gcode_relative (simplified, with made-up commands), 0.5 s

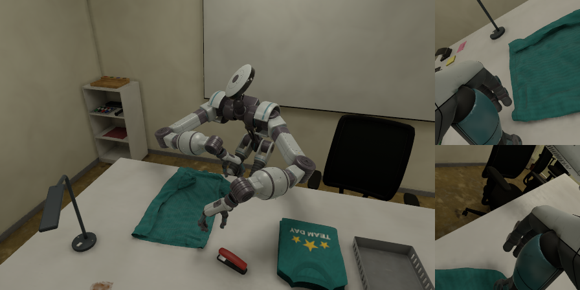R 493 176 121, 0 0 -100, -65 76 1, 52, tips 21 22 153, 30 94 155, 6 94 155. L 901 333 129, 0 1 -100, -64 76 1, 54, tips 21 -21 153, 30 -95 155, 6 -95 155. Base. Camera 1619 846 1051, -72 -50 -49, -58 82 1

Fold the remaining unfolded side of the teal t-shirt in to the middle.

T1 G91 G1 X-4.5 Y18.8 Z-47.8 A-0.6 B-0.1 C7.6 S51.7
T2 G91 G1 X24.9 Y-23.2 Z-52.5 A-0.5 B-0.1 C-7.6 S51.9
